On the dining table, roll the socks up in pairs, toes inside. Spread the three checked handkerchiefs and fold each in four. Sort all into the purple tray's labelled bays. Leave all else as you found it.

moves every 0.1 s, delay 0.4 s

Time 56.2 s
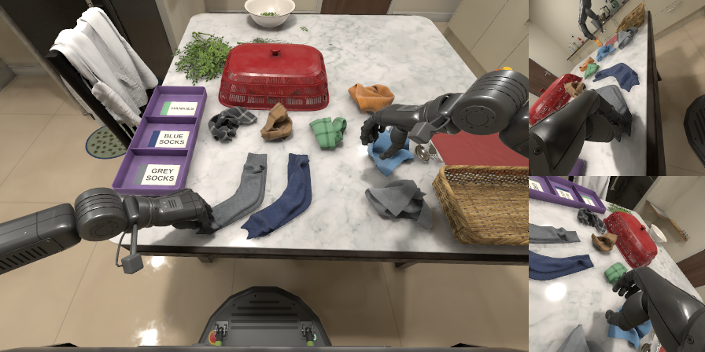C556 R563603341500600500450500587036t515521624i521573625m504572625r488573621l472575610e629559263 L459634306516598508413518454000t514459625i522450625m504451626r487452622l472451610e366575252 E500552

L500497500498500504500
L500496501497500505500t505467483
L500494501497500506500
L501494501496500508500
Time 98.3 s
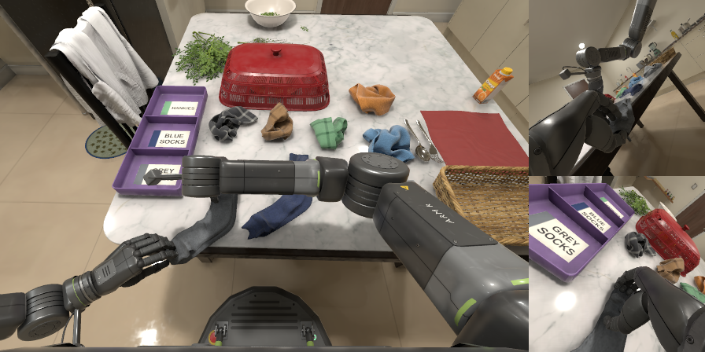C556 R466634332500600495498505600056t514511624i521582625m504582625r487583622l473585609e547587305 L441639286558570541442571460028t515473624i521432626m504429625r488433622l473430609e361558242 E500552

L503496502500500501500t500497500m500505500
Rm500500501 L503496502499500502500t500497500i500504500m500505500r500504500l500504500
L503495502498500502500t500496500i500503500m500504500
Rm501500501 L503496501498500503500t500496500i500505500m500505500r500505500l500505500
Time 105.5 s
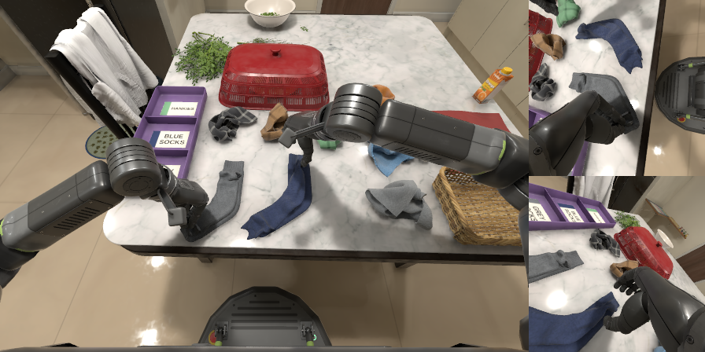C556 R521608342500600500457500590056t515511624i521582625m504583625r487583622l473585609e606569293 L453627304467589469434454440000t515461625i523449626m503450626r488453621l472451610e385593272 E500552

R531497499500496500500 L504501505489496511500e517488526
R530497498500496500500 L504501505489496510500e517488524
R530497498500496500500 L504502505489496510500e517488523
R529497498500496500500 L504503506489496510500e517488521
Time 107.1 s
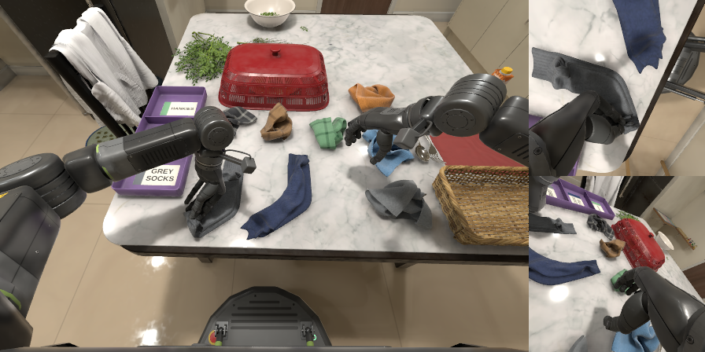C556 R556606341500600500443500582056t515511624i521582625m504583625r487583622l473585609e627560267 L456629310447547430472412462000t514461625i523449626m503450626r488453621l472451610e405581300 E500552

R498499498
hold
R499499499
hold
L500499500503500497500e494495499
L500499501508501493500e486489498
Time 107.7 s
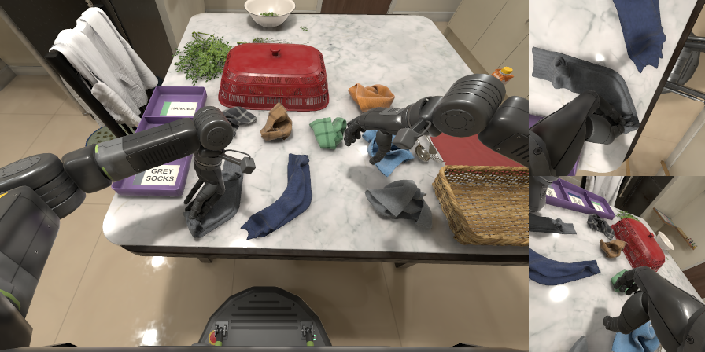C556 R556606340500600500443500582056t515511624i521582625m504583625r487583622l473585609e627560267 L456629309447547430472412462000t514461625i523449626m503450626r488453621l472451610e405581299 E500552

L500499501512502490500e480484496
L500499500513503490500e479483494
L500499500513503490500
L500500499513502490500
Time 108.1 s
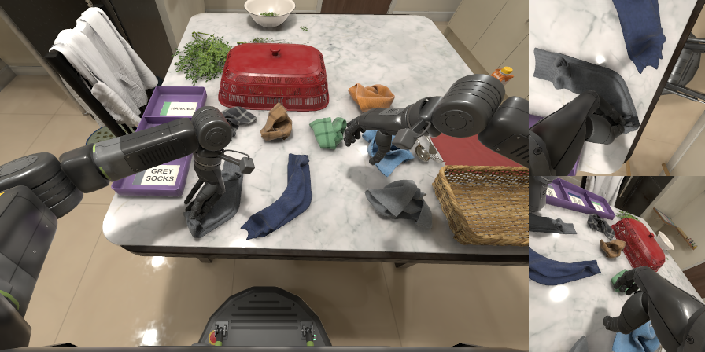C556 R556606340500600500443500582056t515511624i521582625m504583625r487583622l473585609e626560267 L456629310448550431469414460000t514461625i523449626m503450626r488453621l472451610e404580299 E500552

L500500499513501489500
L500500499513501488500
L499501499514500488500t504471487i496517493m502508496r500499501l500499500
L498501499514500488500t502482494i497509496m501504498r500497500l500498500
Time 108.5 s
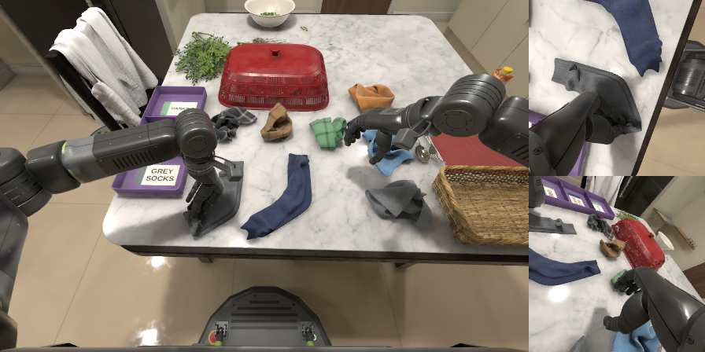C556 R556606340500600500443500582056t515511624i521582625m504583625r487583622l473585609e627560267 L457630311455571446455429445000t515461625i523449626m503450626r488453621l472451610e394574295 E500552

L499500498514500488500t501498499i498497499m500495499r500493500l500494500
L499500498514500488500t500499500i498497500m500499499r500496500
L499500499512500490500t501503500i499496499m501495499r500493500l500494500
L499499499510500492500t501502500i499499499m501498499r500497500l500497500e486496483
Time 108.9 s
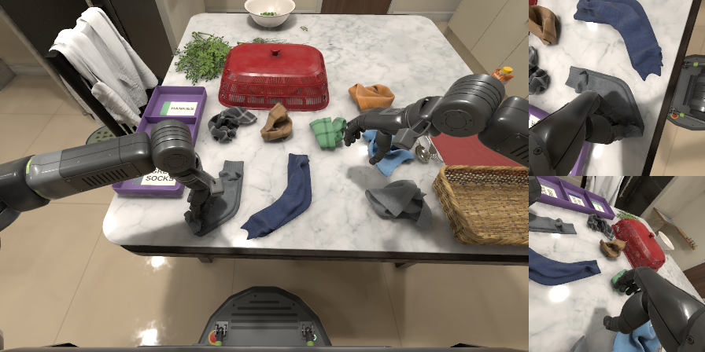C556 R556606340500600500443500582056t515511624i521582625m504583625r487583622l473585609e627560267 L458631311468587462444450434000t515461625i523449626m504450626r488452622l472450609e385575287 E500552

L500499500508500493500t501507499i499493498m500492499r500493500l501494500
L500500500508500493500t500504500i500499500m500498500r500498500l500498500
L500500500508499493500t500507500i500495501m500495501r500494500l500493500
L500500500508499493500t500503501l500496500
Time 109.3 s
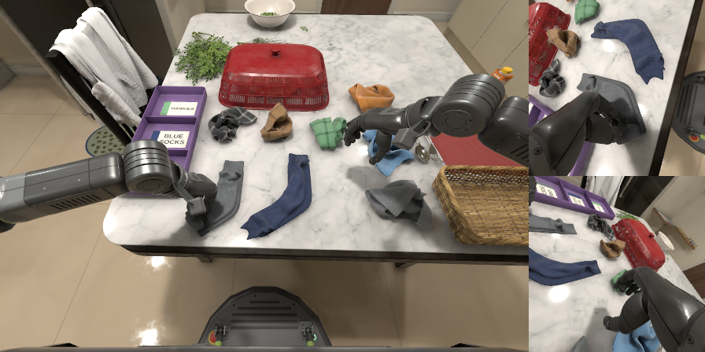C556 R556606340500600500443500582056t515511624i521582625m504583625r487583622l473585609e627560267 L458631312481596478438471427002t515462624i521444625m504444625r488445621l472443609e378574278 E500552

L501499500507500494500t500505500i500494500m500495500r500494500l500493500
L501500500507500494500t499500500i500499500m500499500r500499500l500499500
L500500500508500493500t500505500i500495500m500496500r500495500l500495500
L500500500508500493500t500502500i500499500m500499500r500499500l500499500
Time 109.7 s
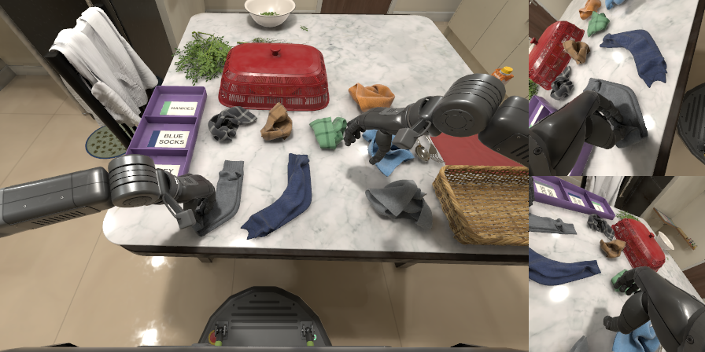C556 R556605340500600500443500582056t515511624i521582625m504583625r487583622l473585609e627560267 L458631312489599487437483424013t515468624i521440625m504440625r488440621l472438610e374574274 E500552

L500499500508500494500t500507500i500495500m500495500r500495500l500495500
L501500500508500494500t500506500
L500500500505500495500t500506500
L500500500
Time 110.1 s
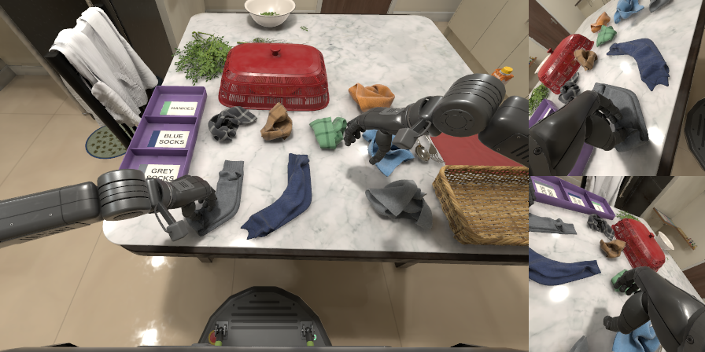C556 R556605340500600500443500582056t515511624i521582625m504583625r487583622l473585609e627560267 L459632313499600498436497423021t515471624i521435625m504435625r488435621l472433610e371574268 E500552

hold
Lt501501500
hold
L500499500501500500500
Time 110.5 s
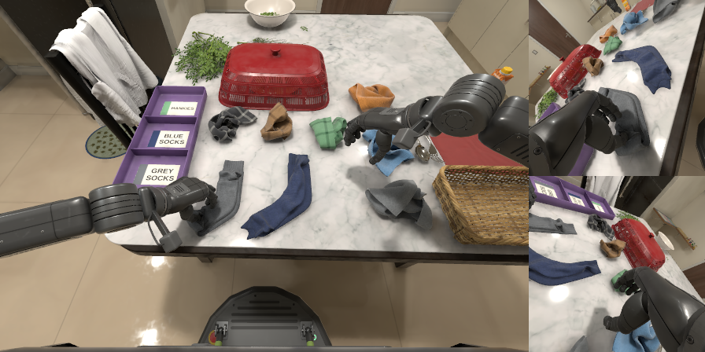C556 R556605341500600500443500582056t515511624i521582625m504583625r487583622l473585609e627560267 L460631314506600506436509424030t515477624i521432625m504432625r488431621l472429610e369573262 E500552

L500498500t501500500
L500496500
L499495500
L500494500t500499500
L500494499
L500495499
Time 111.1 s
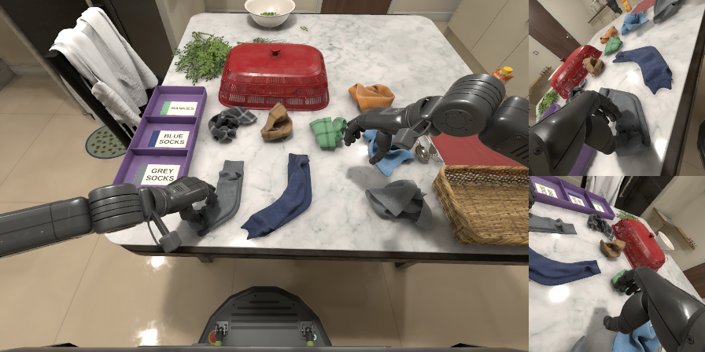C556 R556605340500600500443500582056t515511624i521582625m504583625r487583622l473585609e627560267 L460631314506600507436509424030t515477624i521431625m504431625r488431621l472429610e369573262 E500552

L500497500t499499500
L500498500
hold
hold
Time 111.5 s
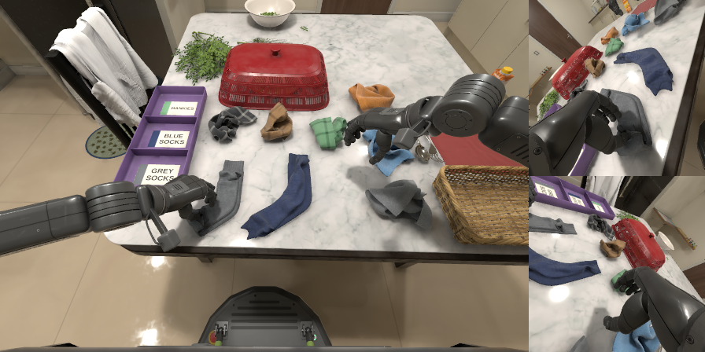C556 R556605340500600500443500582056t515511624i521582625m504583625r487583622l473585609e627560267 L460629314506600507436509424030t516476624i521431625m504431625r488431621l472429610e369573262 E500552

L500498500
L500496500
L500495499
L500495499
L500496500
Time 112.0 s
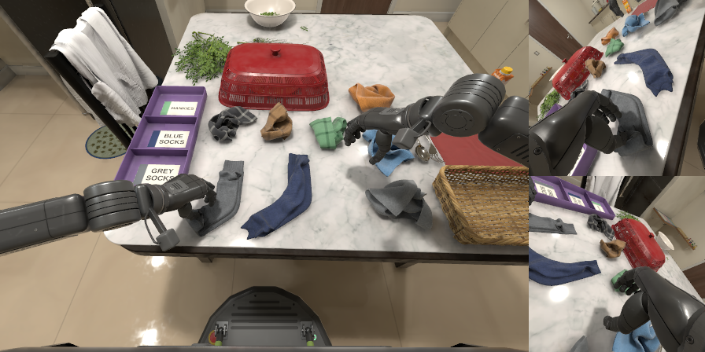C556 R556605340500600500443500582056t515511624i521582625m504583625r487583622l473585609e627560267 L460629314506600507436509424029t515475624i521431625m504431625r488431621l472429610e369572262 E500552

L500496500
hold
hold
hold
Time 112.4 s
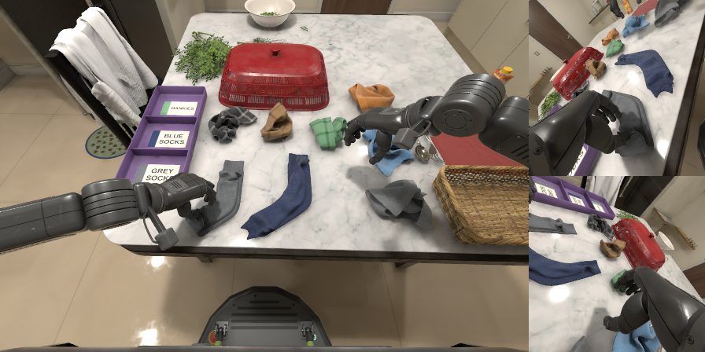C556 R556605340500600500443500582056t515511624i521582625m504583625r487583622l473585609e627560267 L460627314506600507436509424029t515475624i521431625m504431625r488431621l472429610e368572262 E500552

L494499491500502500500t500501500i500499500m500499500r500499500l500499500
L489499482500504500500i500498500m500498500r500498500l500498500
L487499478500506500500
L488499480500506500500t500502500i500498500m500498500r500498500l500498500
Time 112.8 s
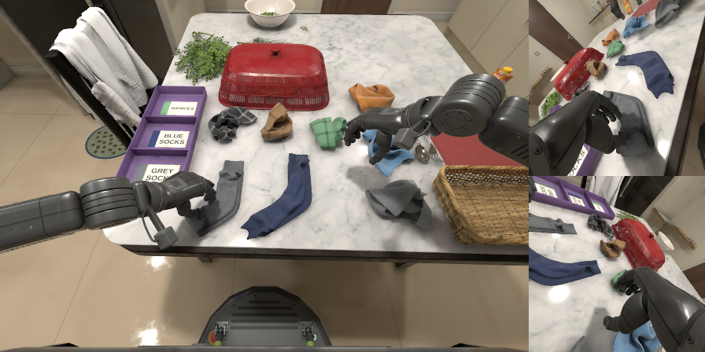C556 R556605340500600500443500582056t515511624i521582625m504583625r487583622l473585609e627560267 L460626314506600507436509424029t515475624i521431625m504431625r488431621l472429610e368571262 E500552

L491499486501506499500
L494500491501505499500
L497502495501503498500
L498505498502501497500
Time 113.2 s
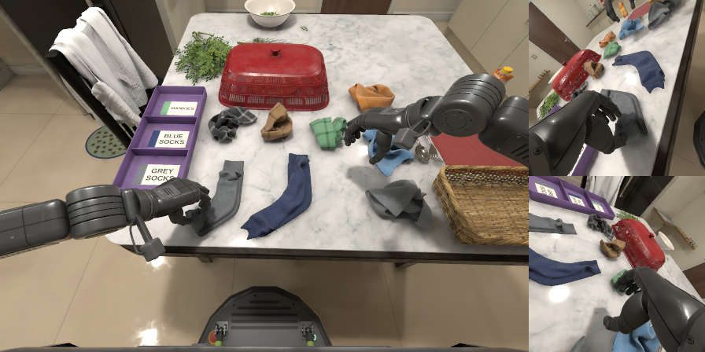C556 R556605340500600500443500582056t515511624i521582625m504583625r487583622l473585609e627560267 L456626307507600507431509428032t515476624i521430626m504430625r488429621l472427610e364566255 E500552

L499508499503501497500
L499510499503500497500
L499511500503500496500
L499510500504500496500
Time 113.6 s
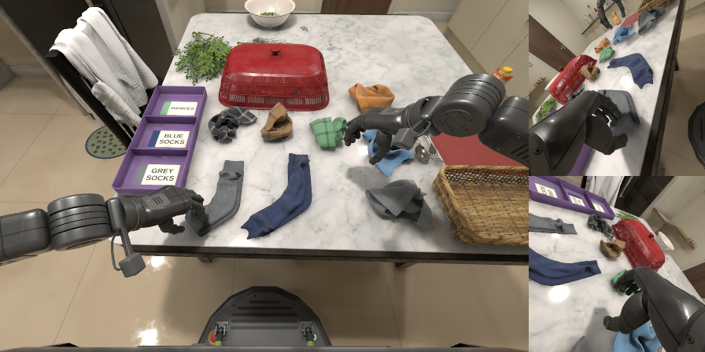C556 R556605340500600500443500582056t515511624i521582625m504583625r487583622l473585609e627560267 L454627304509599508428512432034t515478624i521429626m504429625r488428621l472426610e363563251 E500552

L499508499504500497500
L500506499503500497500t500498500i500503500m500503500r500502500l500502500
L500503499503500497500t501495499i500503499m500502499r500506500l500506500
L500501500502500497500t500498500i500502500m500502500r500502500l500502500
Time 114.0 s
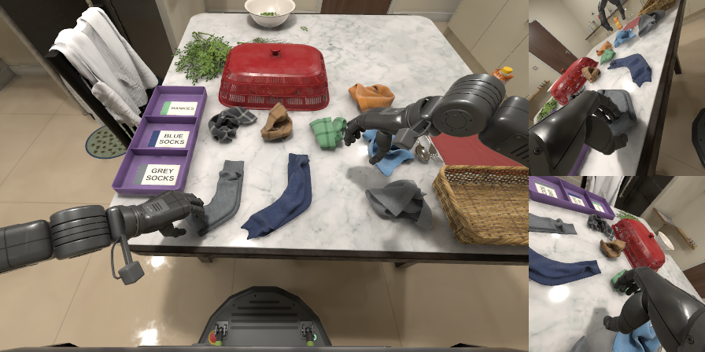C556 R556605340500600500443500582056t515511624i521582625m504583625r487583622l473585609e627560267 L454630304513598512428518433034t515478624i521429626m504429625r488428621l472426610e362564249 E500552

L501500501502500498500t500498500i500502500r500505500l501504500
L502500502502500498500t501490498i500506499m500503499r500504500l501503500
L502500502502500498500t500497501i500504500m500504500r500503500
L502500502502500498500t500498501i500504500m500504500r500503500l500503500
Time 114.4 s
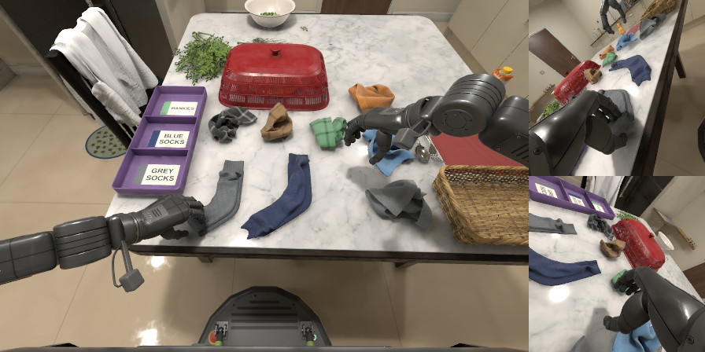C556 R556605341500600500443500582056t515511624i521582625m504583625r487583622l473585609e627560267 L454633304518597517429525434029t515475624i521431625m504431625r488432621l472430610e362564247 E500552

L503500502502500498500t499500502i500503501m500503501
L502500502t500495499i500502500m500501500r500504500l500504500
L502500502t502482494i500509497m500505498r500505500l500505500
L503499503t503471488i499516494m500509497r500505500l500505500
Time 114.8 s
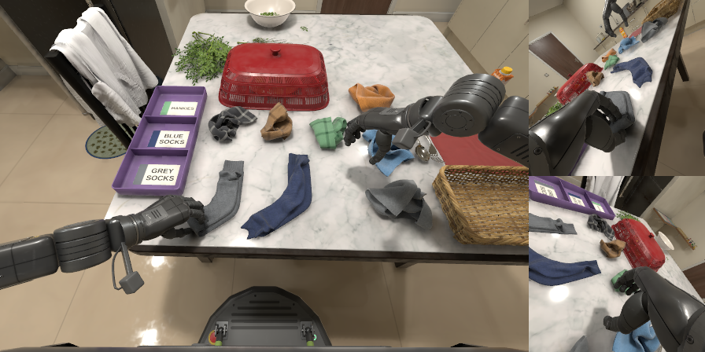C556 R556605341500600500443500582056t515511624i521582625m504583625r487583622l473585609e627560267 L454633305521596519430529435020t516469623i521435625m504433625r488435621l473433610e362565246 E500552

L503498503t503473488i499515494
L503498502t503479490
L502498502499500501500t503479490i500515495m500507498r500501500l500501500
Lt503479490l500501500
